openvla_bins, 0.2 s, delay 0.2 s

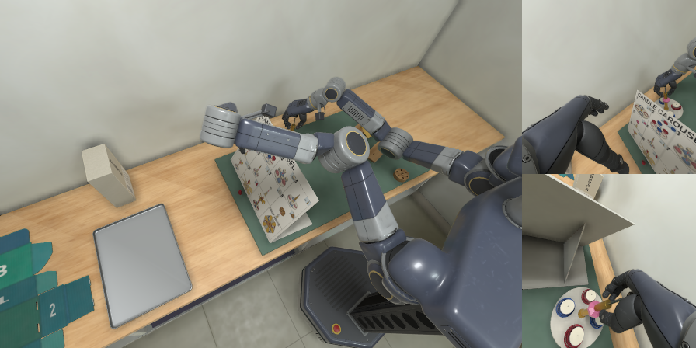R 136 -202 1083, -3 51 86, -97 -23 11, 21, tips 15 29 124, 24 65 125, 6 65 125, -10 40 66, -22 39 59. L -66 -118 723, 13 37 92, 27 88 -39, 96, tips 15 12 123, 21 -106 124, 4 -106 125, -13 -107 122, -28 -104 102. Base. Camera 981, 4 -51 -86

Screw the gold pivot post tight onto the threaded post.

128 127 128 129 107 90 56 128 128 128 128 128 128 128 128 128 128 128 128 128 128 128 128 128 128 128 128 128 255 128 128 128 128 128 128 128 128 128 128 128 128 128 128 128 128 128 128
